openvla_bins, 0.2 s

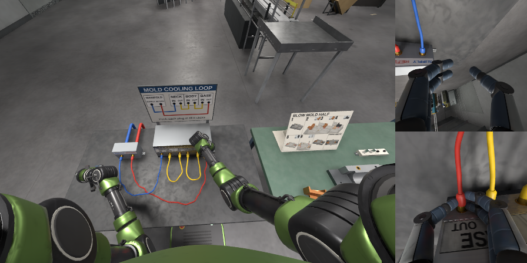R 58 155 1005, -6 50 87, -100 1 -8, 10, tips 0 -13 144, 12 14 147, -12 14 146. L -572 209 785, -50 6 87, -85 14 -50, 30, tips 0 24 145, 12 -23 147, -12 -23 147. Base. Camera 977, 0 -57 -82

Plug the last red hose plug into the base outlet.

128 134 125 128 128 128 0 128 128 128 128 128 128 128 128 128 128 128 128 128 128 128 61 128 128 128 128 128 128 128 128 128 128 128 128
